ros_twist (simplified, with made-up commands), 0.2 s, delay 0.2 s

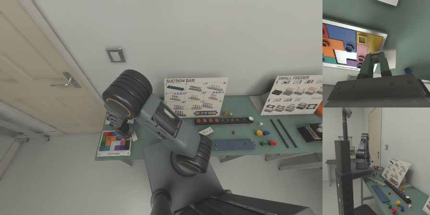R 314 277 61, 0 -1 -100, 14 -99 1, 19. Base. Camera 6 146 785, 52 -16 -84, -30 -95 0

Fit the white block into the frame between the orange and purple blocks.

twist: {linear: {x: -0.050, y: 0.164, z: -0.002}, angular: {x: 0.00, y: 0.00, z: 1.60}}
gripper: {position: 0.000}
cmd_vel: {linear: {x: 0.000, y: 0.000}, angular: {z: 0.00}}
